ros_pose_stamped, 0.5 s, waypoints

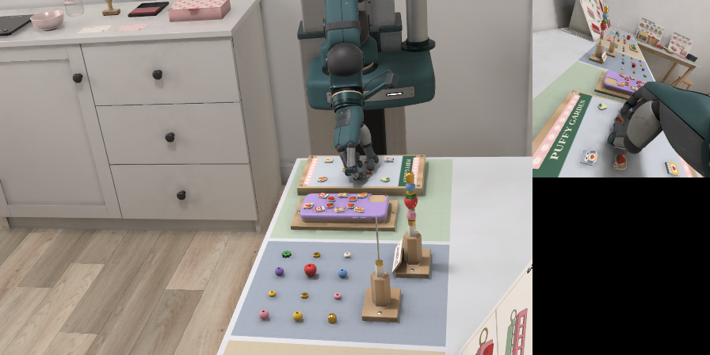R 577 42 17, 18 32 -93, 92 -40 4, 10, tips 18 29 106, 17 65 108, 6 43 74. Camera 1908 85 733, -87 -16 -46, -11 99 -12
pose: {position: {x: 0.5766, y: 0.0423, z: 0.0165}, orientation: {x: -0.819, y: -0.542, z: -0.167, w: 0.085}}
gripper: {position: 0.0103}
thumb: {thumb_x: 0.0178, thumb_y: 0.0288, thumb_z: 0.1062}
index: {index_x: 0.0174, index_y: 0.0649, index_z: 0.1083}
middle: {middle_x: 0.0065, middle_y: 0.0433, middle_z: 0.0738}

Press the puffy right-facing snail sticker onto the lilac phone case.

pose: {position: {x: 0.5768, y: 0.0425, z: 0.0127}, orientation: {x: -0.843, y: -0.483, z: -0.205, w: 0.118}}
thumb: {thumb_x: 0.0178, thumb_y: 0.0290, thumb_z: 0.1070}
index: {index_x: 0.0172, index_y: 0.0648, index_z: 0.1081}
middle: {middle_x: 0.0065, middle_y: 0.0434, middle_z: 0.0740}
